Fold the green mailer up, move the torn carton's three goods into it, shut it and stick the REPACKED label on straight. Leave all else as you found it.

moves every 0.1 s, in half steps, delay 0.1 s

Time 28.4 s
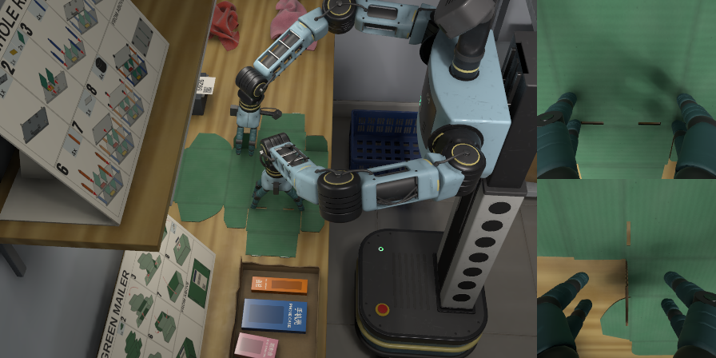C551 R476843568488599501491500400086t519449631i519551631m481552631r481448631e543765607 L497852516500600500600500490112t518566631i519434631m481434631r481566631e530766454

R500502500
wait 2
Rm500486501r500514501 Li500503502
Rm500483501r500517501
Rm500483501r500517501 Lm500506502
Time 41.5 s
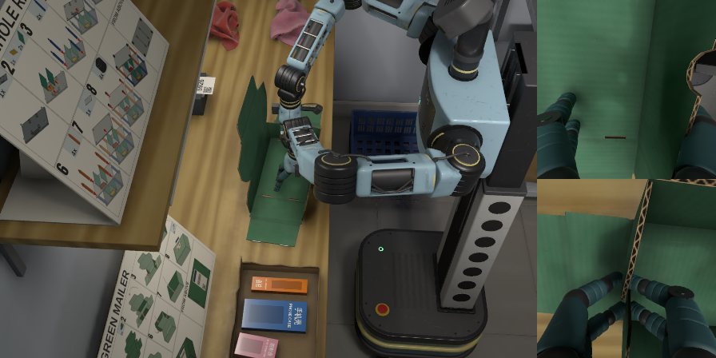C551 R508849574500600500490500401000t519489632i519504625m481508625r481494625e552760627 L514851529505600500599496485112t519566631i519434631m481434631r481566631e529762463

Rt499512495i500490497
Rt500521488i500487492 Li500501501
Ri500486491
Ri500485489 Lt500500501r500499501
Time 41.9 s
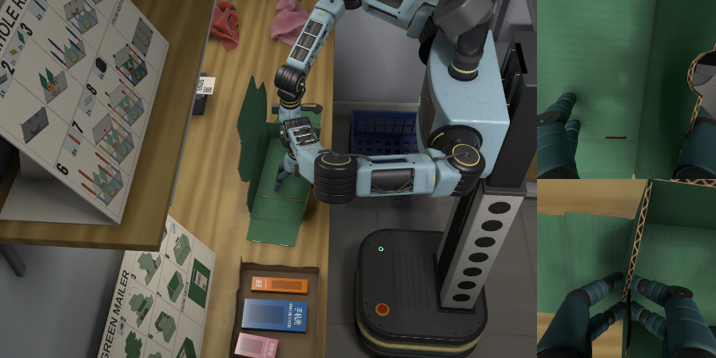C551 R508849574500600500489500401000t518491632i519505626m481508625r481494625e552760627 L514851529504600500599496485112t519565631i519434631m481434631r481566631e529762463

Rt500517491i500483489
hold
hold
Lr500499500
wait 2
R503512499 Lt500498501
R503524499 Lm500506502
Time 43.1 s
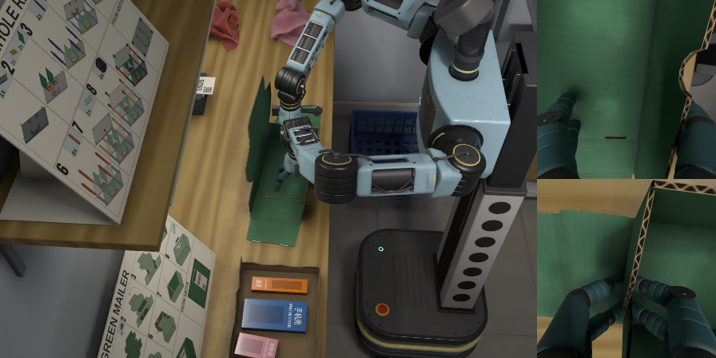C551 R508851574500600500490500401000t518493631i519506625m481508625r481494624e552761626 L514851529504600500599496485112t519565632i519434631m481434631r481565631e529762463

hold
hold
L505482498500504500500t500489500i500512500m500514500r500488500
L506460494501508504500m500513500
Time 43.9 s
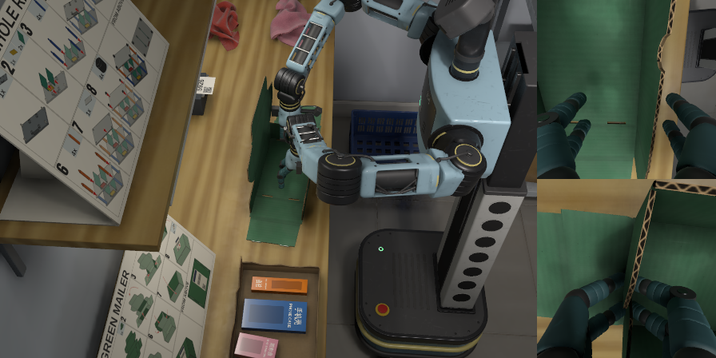C551 R508851574500600500490500401000t518493630i519506625m481508625r481494624e552761626 L514845526501600500598499480089t519552631i519447631m481448631r481553632e530758458

L470484409t500487486i500512488m500513486r500489489e526488426
L469490407t500484483i500517482m500516483r500485484e528488431
L469496407t500487485i500515484m500514485r500485483
L466498414500506500500t500496496i500511488m500510489r500488487
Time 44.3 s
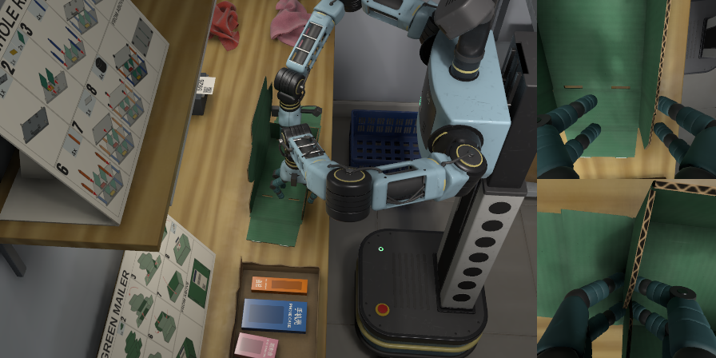C551 R508851574500600500490500401000t518493630i519506625m481508625r481494624e552761626 L509841512500600500598500479056t519535619i519463622m481464620r481538623e534756446

L458500451498532499500t500507506i500504496m500504496r500492492
L449502495498562499500i500502497m500502497r500497497
L450504535498594499500t500502502i500501500m500501500r500499500
L458506560500612500500t500489494i500507498m500506498r500494499e470514562
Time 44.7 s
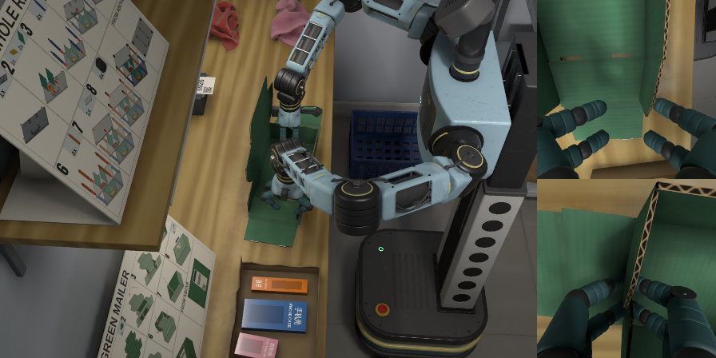C551 R508851574500600500490500401000t518493630i519506625m481508625r481494624e552761626 L503841502500600500594500466047t518537619i519473612m481474611r481526611e537757440

L469508570500622500500t500481490i500515493m500514493r500486494
L483510573502626501500t500477487i500521487m500521487r500479487
L496512573502628501500t500485491r500483489
L505514572502626501500t500505498i500489504m500489505r500510504e482518557
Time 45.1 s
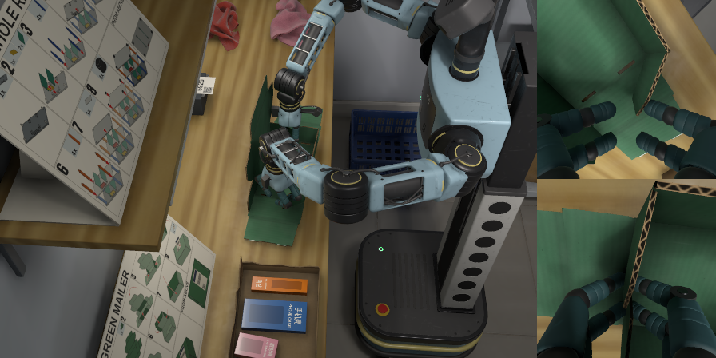C551 R508851574500600500490500401000t519493630i519506625m481508625r481494624e552761626 L498842512501600500556499417018t518521611i519486606m481486605r481515606e532759450

L511514573500614500500t500512501m500483508
L517514574499596502500t500513502r500516507
L524512576499566502500t500507501
L531512574
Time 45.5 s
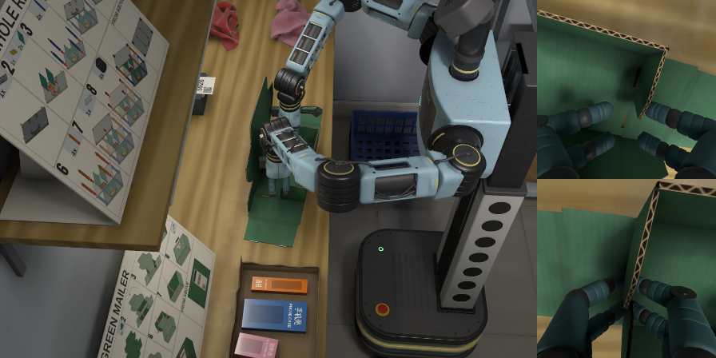C551 R508851574500600500490500401000t519493630i519506625m481508625r481494624e552761626 L498844522501600500501500400028t519524609i519480608m481480608r481520608e529762459

L545510566
L556508558t500505500e498498537
L562506541e499496521
L559504525e501490511
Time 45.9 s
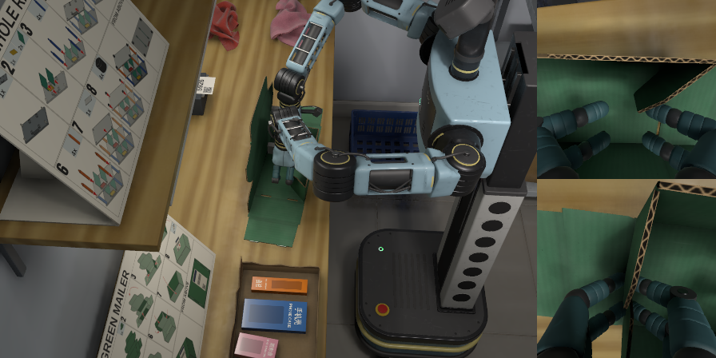C551 R508851574500600500490500401000t519493630i519506625m481508625r481494624e552761626 L504846533500600499480499402034t519525610i519475610m481475609r481525609e528764467

L540502512
L520498503501500498500
L497482497
L479462488503502499500t500504500
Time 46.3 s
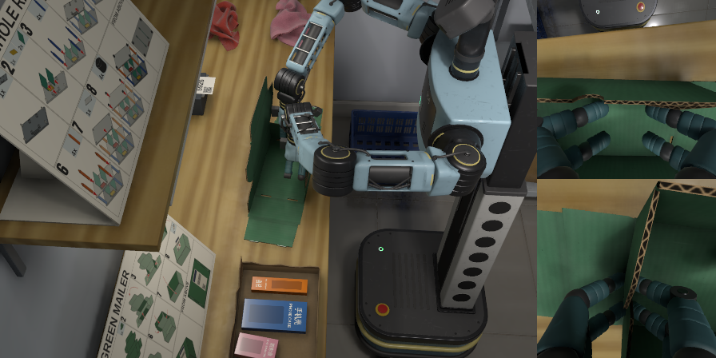C551 R508851574500600500490500401000t519493630i519506625m481508625r481494624e552761626 L512846537499600499479499402034t519525610i519475610m481475609r481525609e528763469

L460448469504510506500
L448448444507520511500
L442464416511534518500e518478405
L443484396513544524500t500501500e529484387
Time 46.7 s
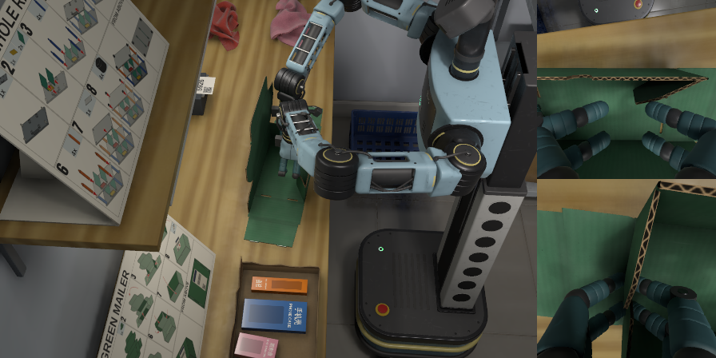C551 R508851574500600500490500401000t519493630i519506625m481508625r481494624e552761626 L507839534498600502475501403034t519525610i519475610m481475609r481525609e529760463

Re496506494 L444498385514550526500t500501500
L446506382515554529500t500499500
L443512385515560531500
L439520396512570532500
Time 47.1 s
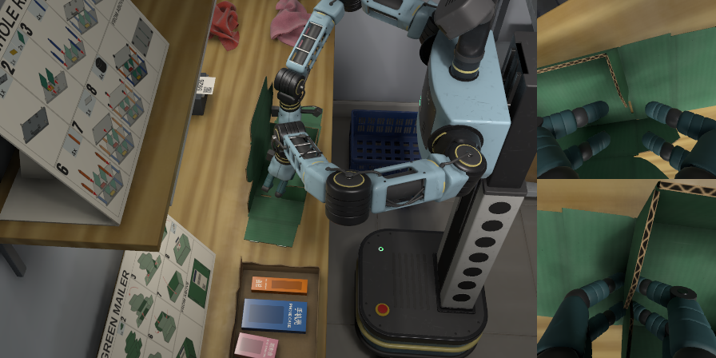C551 R508851574500600500490500401000t519493630i519506625m481508625r481494624e552760626 L499837519487599510454503411034t519525610i519475610m481475609r481525609e534758444

L430532427507586534500
L426542464503596535500
L436552507497592533500t500501500
L457552540497574527500e475532536
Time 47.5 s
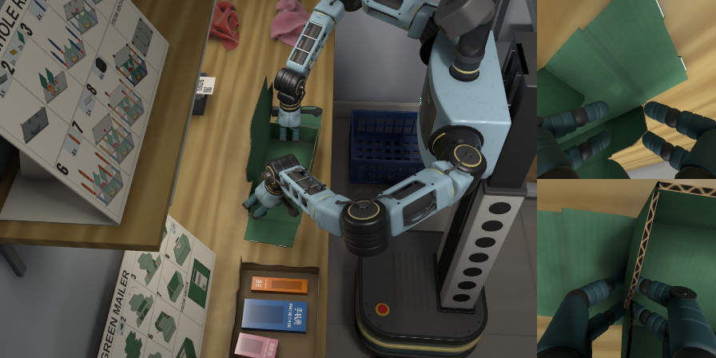C551 R508851574500600500490500401000t519493630i519506625m481508625r481494624e551760626 L489841504478594524423498436033t519524610i519475610m481475609r481525609e541764431

L501538545503524510500e479514531
L540518537508468490500e491500514
L572512542507426475500r500501502e490488518
L578506550499400466500r500503504
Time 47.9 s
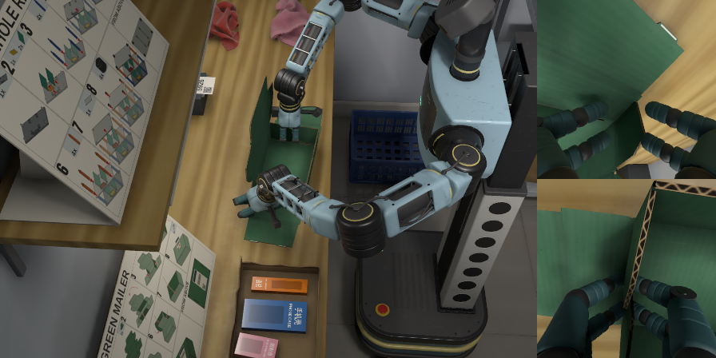C551 R508851574500600501490501401000t519493630i519506624m481508625r481494625e551760625 L484847507475591532409489460034t519525610i519475610m481475609r481523607e539766434

L570494556495388466500
L562492564490386469500
L550494575488398475500
L539496583484416480500e460494615
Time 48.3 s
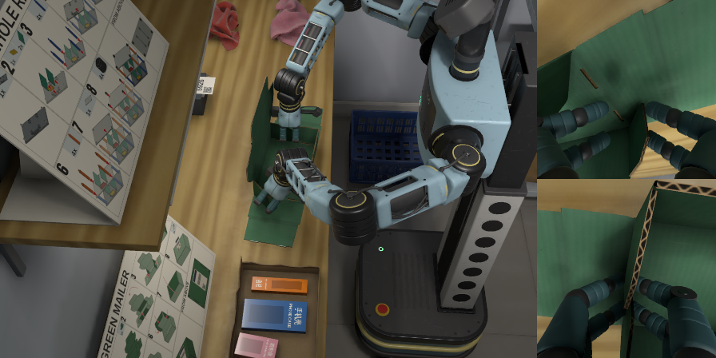C551 R508851574500600500490500401000t518493629i519506625m481508625r481494625e551760625 L495847516478596518444503417034t519525610i519475610m481475609r481527611e535765441

L525498587487446483500r500498499
L512498589490470486500
L491498586
L476498581r500498498
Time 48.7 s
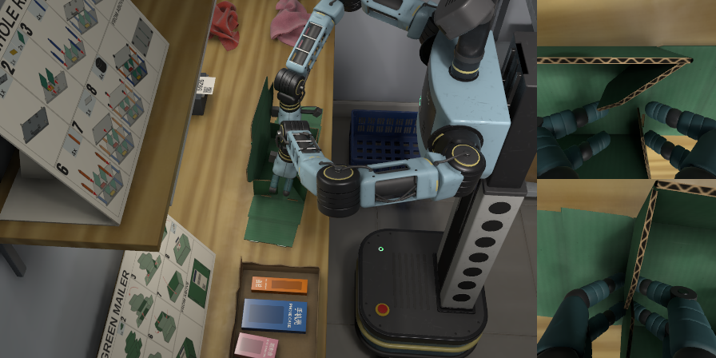C551 R508851574500600500490500401000t518493629i519506625m481508625r481494624e551760626 L500847528484599503478500402034t519525610i519475610m481475609r481526611e529765458

L464500566501500498500r500498498
L461500552r500498498
L470500532r500498499
L482496515
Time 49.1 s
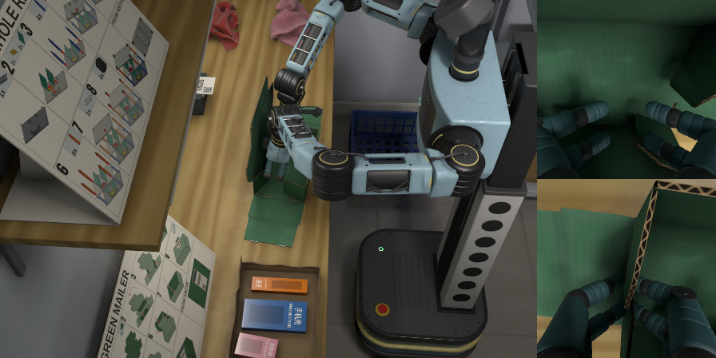C551 R508851574500600500490500401000t518493629i519506625m481508625r481494624e551760626 L496847539487599502480499402034t519525610i519475610m481475609r481525609e528768470

L501482498
L514462484
L521442458505500498500e503462442
L522434431509502493500e511456408
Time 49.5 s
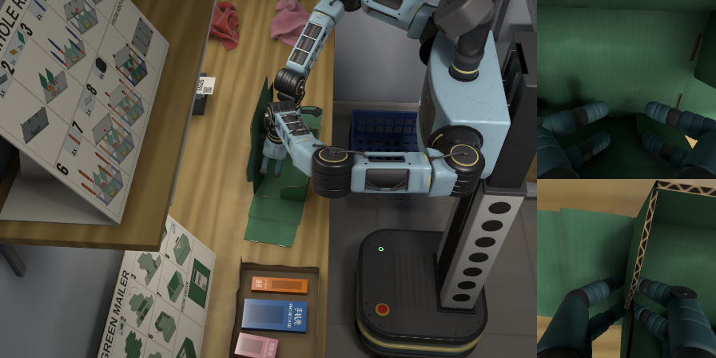C551 R508851574500600500490500401000t518493629i519506625m481508625r481494624e551760626 L494845540486599503479500402034t519525610i519475610m481475609r481524609e528767471

L513444401515502486500r500501500
L505464377522502480500r500501501
L495480363525502477500
L490494357527502476500
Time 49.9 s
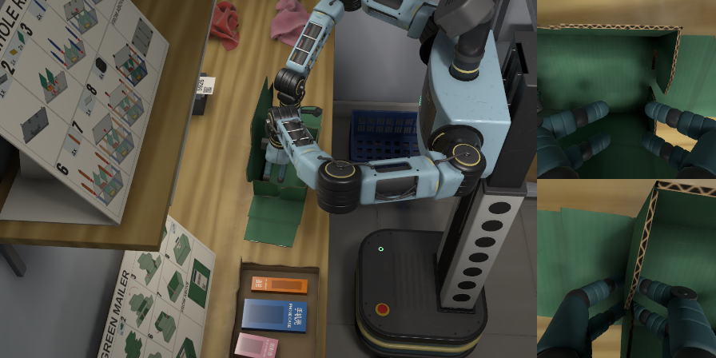C551 R508851574500600500490500401000t518494629i519506625m481508625r481494624e551760626 L497836530490599508479506402034t519525610i519475610m481475609r481524609e531762454

L486512358526502479500e558526381
L484532363523502483500
L482552375519500488500
L481566390516500491500
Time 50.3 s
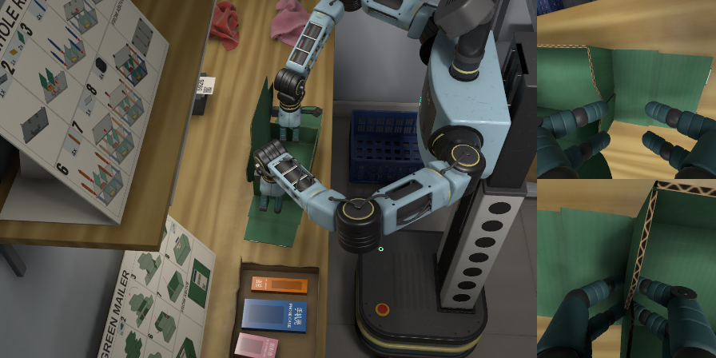C551 R508851574500600500490500401000t518493629i519506625m481508625r481494624e551760626 L496835508502597523479523405034t519525610i519475610m481475609r481525610e539766434

L483566409512500496500
L486556430510500497500
L492536457
hold
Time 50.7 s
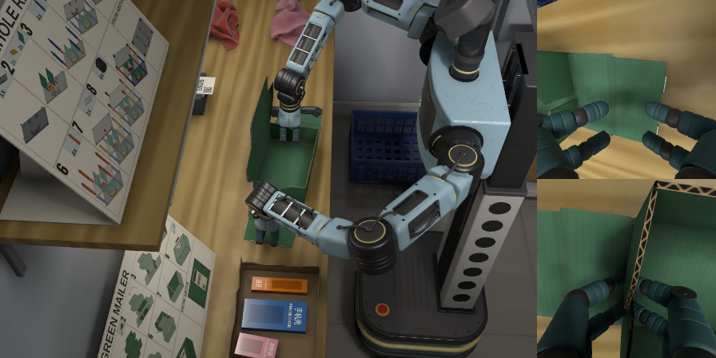C551 R508851574500600500490500401000t518493629i519506625m481508625r481494624e551760626 L493845491507594532480533408034t519525610i519475610m481475609r481525610e545772426

L498506493
hold
hold
hold
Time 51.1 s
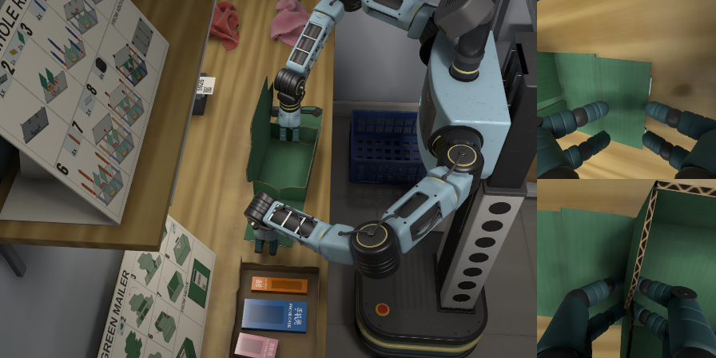C551 R508851574500600500490500401000t518493629i519506625m481508625r481494624e551760626 L492848487507594534481534408034t519525610i519475610m481475609r481525610e546773425

hold
hold
L499500504
hold
L497500503
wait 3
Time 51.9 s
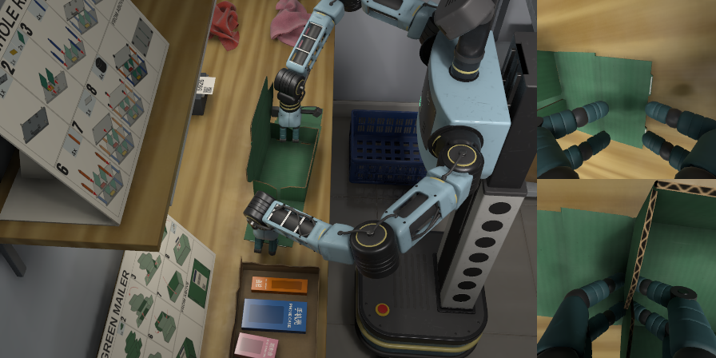C551 R508851574500600500490500401000t518493629i519506625m481508625r481494624e551760626 L492848487507594534481534408034t519525610i519475610m481475609r481525610e546773425

L497514501
L495528502
L493538502500502500500
L493540502
L496530505
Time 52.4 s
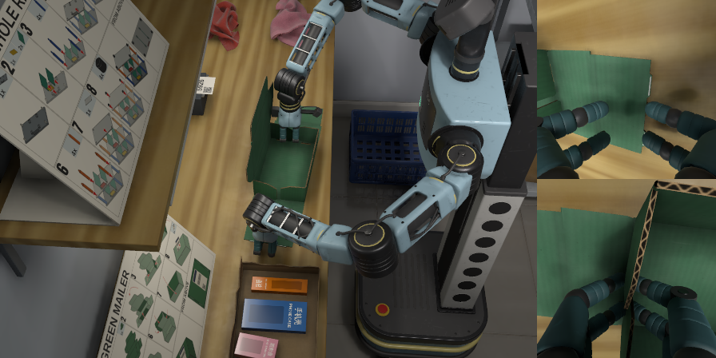C551 R508851574500600500490500401000t518493629i519506625m481508625r481494624e551760626 L491851487507594534481534408034t519525610i519475610m481475609r481525610e545775426

L501516509
L503506516
L504502518e493494508
L505498517
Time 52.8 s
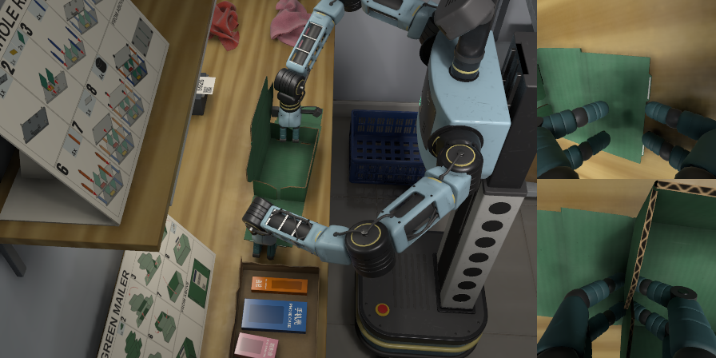C551 R508851574500600500490500401000t518493629i519506625m481508625r481494624e551760626 L491855488508594534480534408034t519525609i519475610m481475609r481525609e544776428

L504494514497500501500
L504488514496500501500
L504482514493500502500t500499500
L503472516491500501500
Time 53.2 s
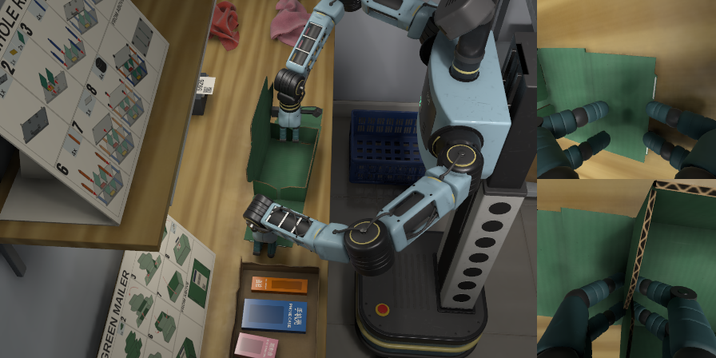C551 R508851574500600500490500401000t518493629i519506625m481508625r481494624e551760626 L491854489507594533480533408034t519526610i519475610m481475609r481526610e544775428

L504466518489500502500i500503499m500503499r500497499
L506460525486500504500t500496498i500505498m500505498r500494497
L506460532486500504500
L508460539484500503500
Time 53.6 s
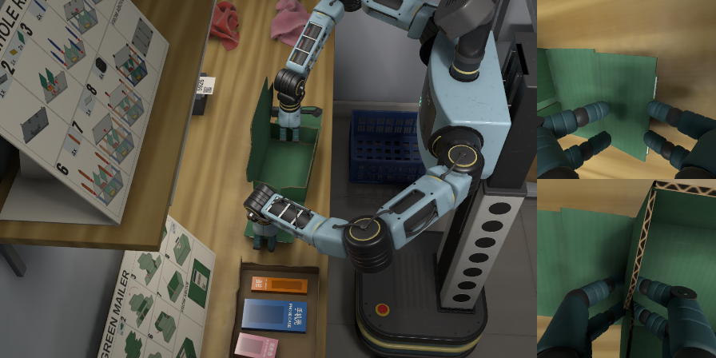C551 R508851574500600500490501401000t518493629i519506625m481508625r481494625e551760626 L491849490506596526479527406033t519527611i519477609m481477608r481526611e543772429

L510464546484500503500
L512470551484500503500
L510476550488500504500r500496499
L507480530496500501500
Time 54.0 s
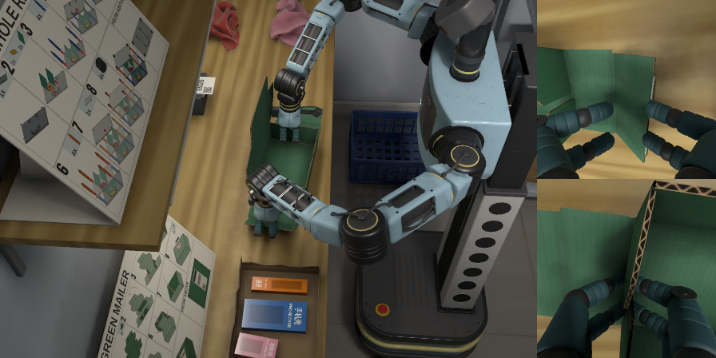C551 R508851574500600501490501401000t518493630i519506625m481508625r481494625e551760626 L492843493504598518479519404029t519525610i519480608m481480607r481525609e541768432

L499482502504500499500t500498500i500498501m500499501
L492500470514500496500t500499500m500498501r500499500
L487520445518500496500t500502501i500495502m500495502r500503501e529514459
L487544438521500495500e530524462
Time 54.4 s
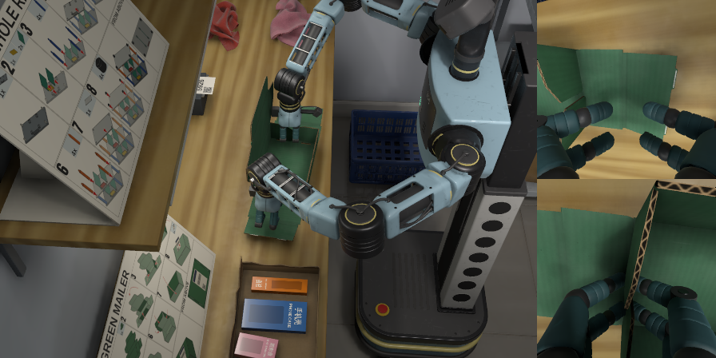C551 R508851574500600500490500401000t518494629i519506625m481508625r481494624e551760626 L493840496504598517478517404028t519523609i519479608m481479608r481522608e540767432

L488562443520500496500e519530475
L492570463516498497500
L496564486
L505534523507500498500
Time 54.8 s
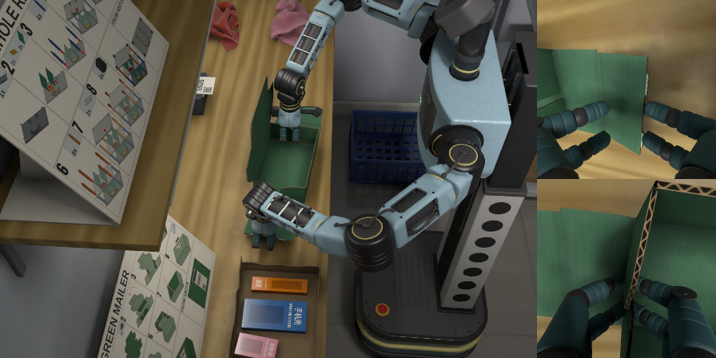C551 R508851574500600500490500401000t518493629i519506625m481508625r481494624e551760626 L491848488506596528479528406034t519525610i519475610m481475609r481525609e544772427

L512498551506500500500
L513460560
L513432555
L511418553498500499500
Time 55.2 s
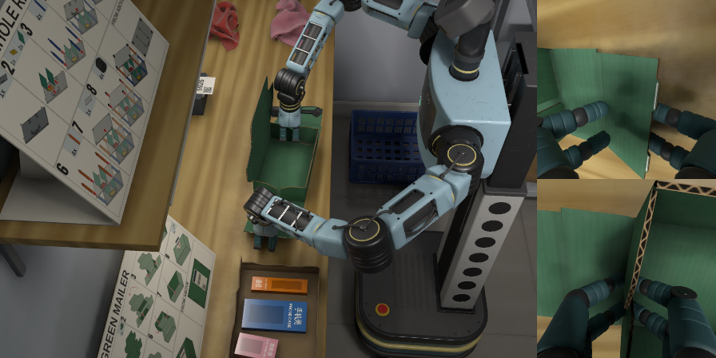C551 R508851574500600500490500401000t518493629i519506625m481508625r481494624e551760626 L492851491507595531480532407034t519525610i519475610m481475609r481525609e543773429

Re498512499 L513414555e486462516
L514422564494500500500
L515430573493500502500
L518442582489500502500
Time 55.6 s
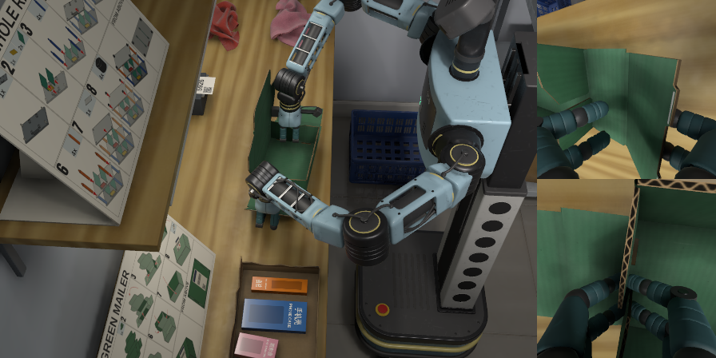C551 R508851574500600500490500401000t518494629i519506624m481507625r481494625e551760626 L494837501507595530480531407034t519525610i519475610m481475609r481525609e541768431

L520454589486500504500
L522468596482500504500t500499499
L524484601480500504500e460470590
L522504601479500505500
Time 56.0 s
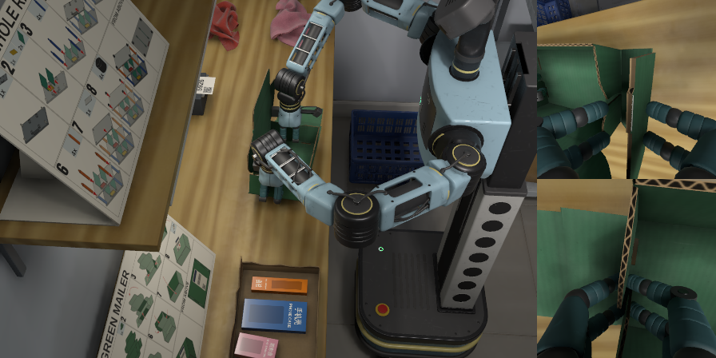C551 R508851574500600500490500401000t518493629i519506624m481507625r481493625e551760626 L496830512505597525479525405034t519526610i519475610m481475609r481525609e536763439

L522522595480500504500
L517538578484500503500
L513540555
L503508510504500501500
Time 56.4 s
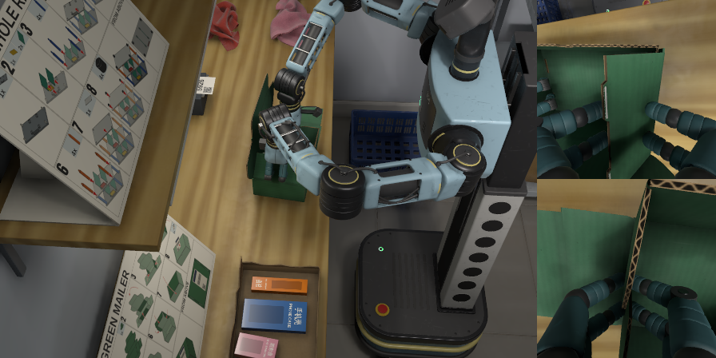C551 R508851574500600500490500401000t518494629i519506624m481507625r481493625e551760626 L500830527503599513479513403034t519525609i519475610m481475609r481525609e531761455

L492466463515500499500
L481442415525500496500
L473440383530500492500t500500501e548500373
L468456360535500491500e564512364
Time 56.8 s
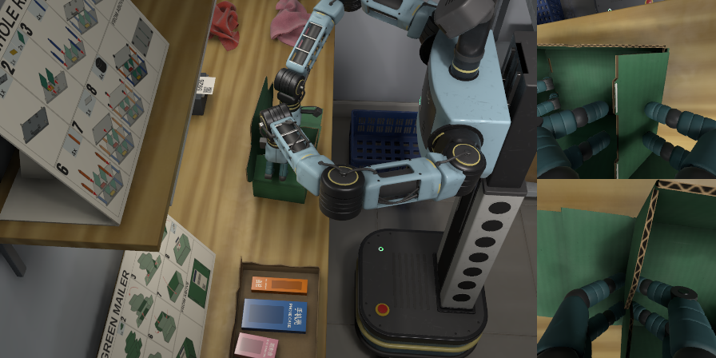C551 R508851574500600500490500401000t518494629i519507625m481507625r481494625e551760626 L500830528503599515479515403033t519525609i519475610m481475609r481525609e532761450

L467476351537500490500t500500501e572524372
L466506348541500491500e575538386
L469532358541500491500
L476566392541500491500
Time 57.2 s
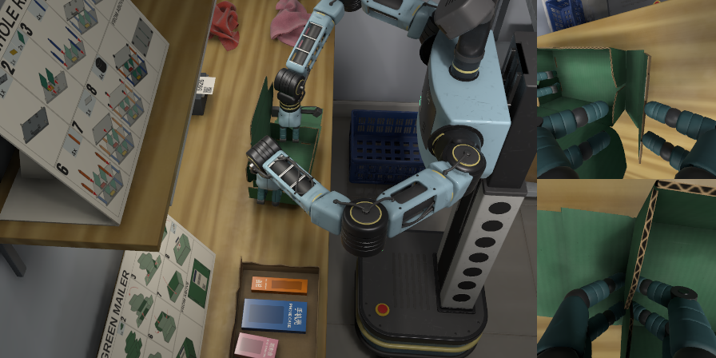C551 R508851574500600500490500401000t518494629i519507624m481507625r481494625e551760626 L495824505508593536480537409034t519525610i519475610m481475609r481525609e542764430

L486588436537500492500
L498588489527500495500
L507568530518500496500
L512542557513500498500
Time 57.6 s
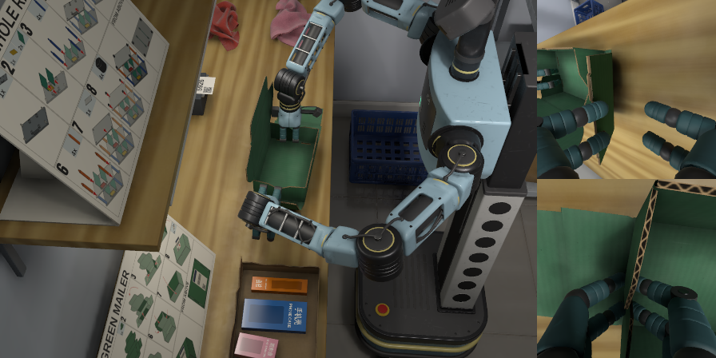C551 R508851574500600500490500401000t519494629i519507624m481507625r481494625e551760626 L492835492513583555482556419033t519525610i519475610m481475609r481525609e548773423

L516522569511500498500e485512518
L517500574511500498500
L517486572511500498500
L517478574509500499500
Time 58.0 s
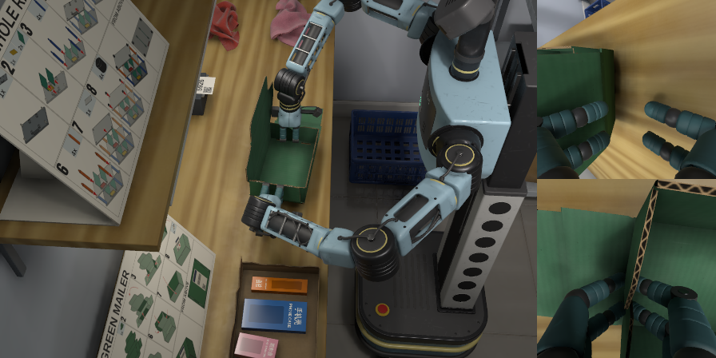C551 R508851574500600500490500401000t519494629i519507624m481507625r481494625e551760626 L494840500514579560483562423034t519525610i519475610m481475609r481525609e546776425

L516478575509498499500
L517486580
L517498578503500499500
L516514569487500502500e469488540
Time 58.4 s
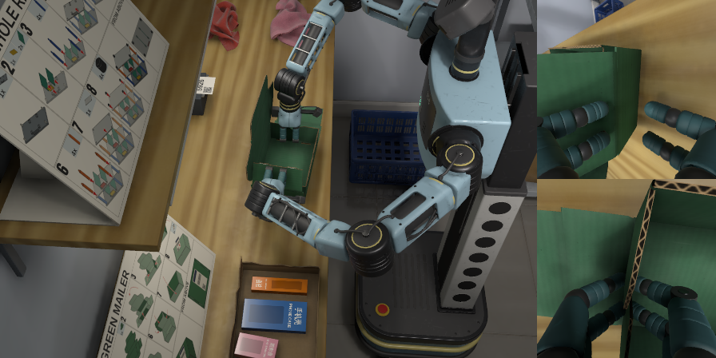C551 R508851574500600500490500401000t519494629i519507624m481507625r481494625e551760626 L496837511514575564484566426033t519525610i519475610m481475609r481525609e544777428

L513530555470500507500
L510542537452500511500
R504520501 L507550523438500514500
R504508501 L502550511428500517500i500497501m500499501
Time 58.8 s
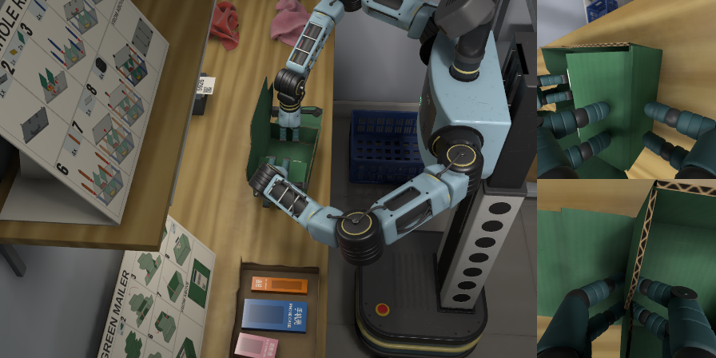C551 R508851574500600500490500401000t519494629i519507624m481507625r481494625e551760626 L499840522513582555482557420032t519525610i519477608m481476609r481525609e539774435

R504496501 L499546504426500519500i500498501e456450601
R504494501 L496538499428500517500
R504494501 L499530497435500518500m500499501
L499518496453500513500t500500499i500499501m500499501
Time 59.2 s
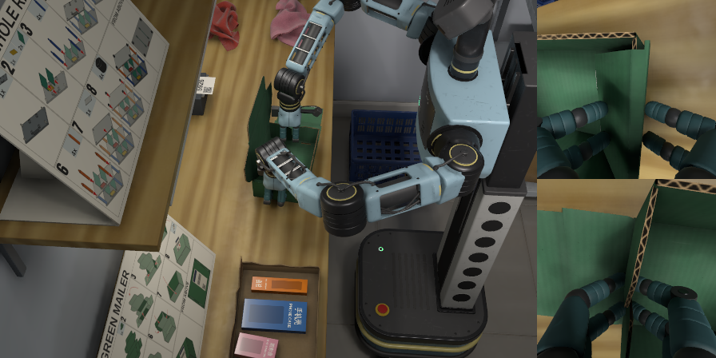C551 R508851574500600500490500401000t519493630i519507625m481507625r481494625e552760626 L499848523507597525479526406034t519525610i519475609m481475609r481525609e532767449

hold
hold
Lm500500501
L503502499
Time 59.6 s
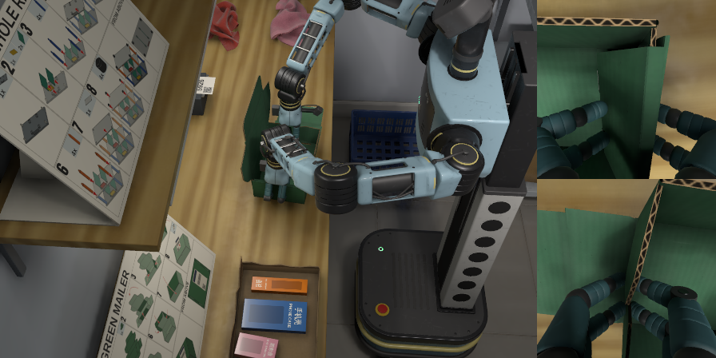C551 R508850574500600500490500401000t519494630i519507625m481507625r481493625e552759626 L498850522500600500478500402034t519525609i519474610m481475610r481525609e529765459

hold
hold
Li500501499
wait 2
R503498499 Lm500501499
hold
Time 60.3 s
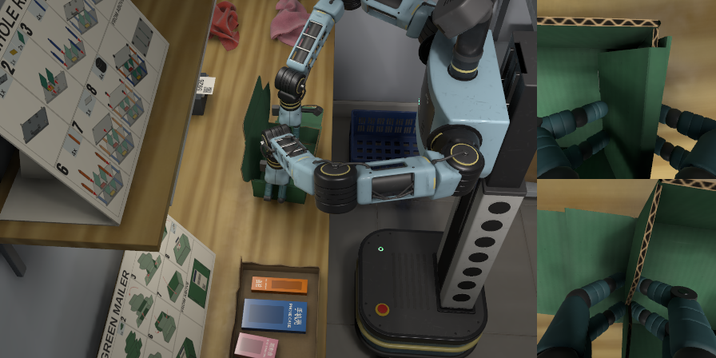C551 R508850574500600500490500401000t519494630i519507625m481507625r481493625e552759626 L498851522500600500478500402034t519525609i519475610m481474610r481525609e529765459

hold
L500512494t500495500r500495500
L499524489
L499526489t500501500r500495500
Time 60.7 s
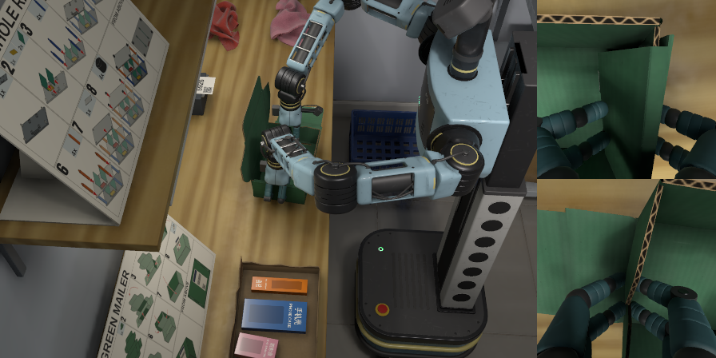C551 R508850574500600500490500401000t519494630i519507625m481507625r481493625e552759626 L498851522500600500478500402032t519523609i519475609m481475609r481523609e529765459

L501520492t500503500m500499501r500495500
L500512494t500503500r500495500
L500508494r500495500
L500508494t500497499i500504499m500505498r500497498
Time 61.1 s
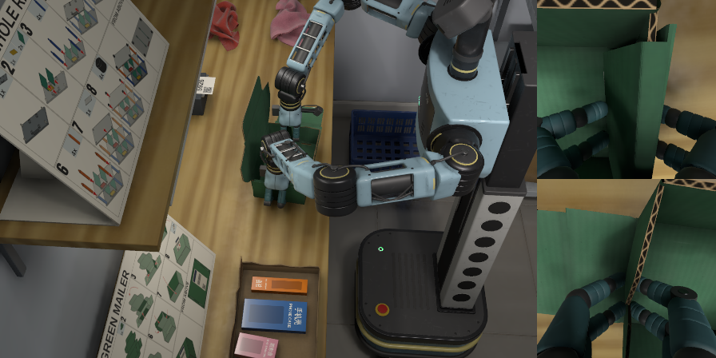C551 R508850574500600500490500401000t519494630i519507625m481507625r481493625e552759626 L498854521500600500478500402033t519524609i519475609m481475610r481518609e529767458

Lt500492496i500512495m500512494r500491494
L502506494t500488493i500518490m500518489r500486489
L500506494t500490493i500516489m500517489r500486489
Lt500494495i500513491m500513491
